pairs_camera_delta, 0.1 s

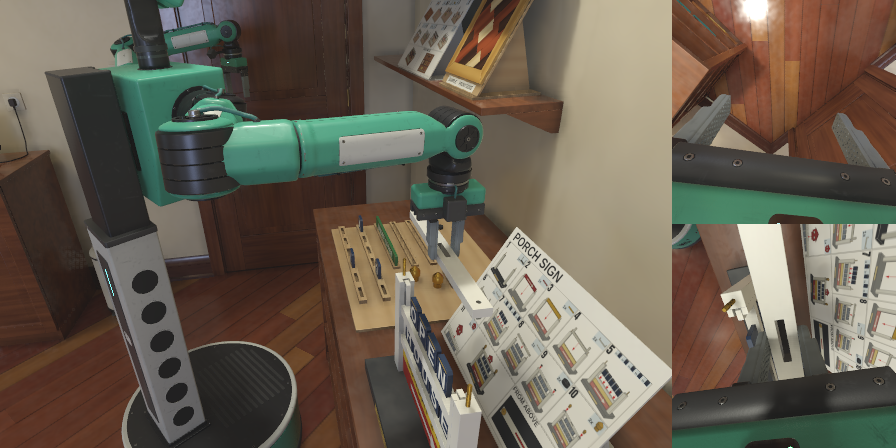R 187 46 770, 5 89 45, 99 -10 8, 29. L -363 -488 1638, 5 90 44, -67 -30 68, 110. Base. Camera 705, -5 -89 -44

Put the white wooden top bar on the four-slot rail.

R: position x=-14 y=+18 z=-51 rotation rx=-0.4 ry=-0.5 rz=+0.2 grip=-29 | L: position x=+0 y=+0 z=+0
